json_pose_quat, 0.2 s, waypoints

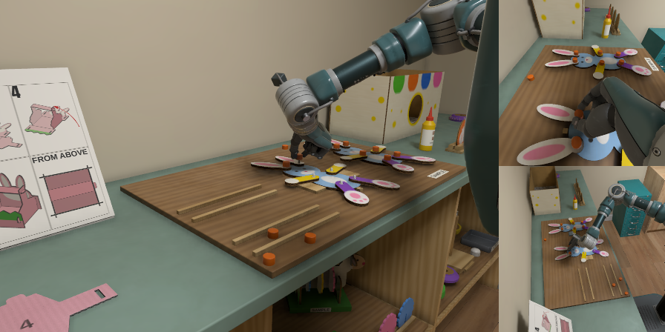R 610 -332 52, 55 -15 -82, -26 -96 0, 5, tips 16 33 124, 15 62 125, 7 44 67, -10 42 60, -21 40 54. Base. Camera 19 417 312, 69 -66 -30, -69 -72 1
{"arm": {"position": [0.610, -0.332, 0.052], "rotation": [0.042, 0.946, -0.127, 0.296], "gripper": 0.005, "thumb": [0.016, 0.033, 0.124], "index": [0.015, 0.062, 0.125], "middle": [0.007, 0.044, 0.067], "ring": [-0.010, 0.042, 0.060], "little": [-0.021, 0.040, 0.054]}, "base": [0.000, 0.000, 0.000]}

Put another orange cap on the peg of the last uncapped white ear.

{"arm": {"position": [0.610, -0.333, 0.050], "gripper": 0.000, "thumb": [0.016, 0.036, 0.123], "index": [0.016, 0.058, 0.124]}}
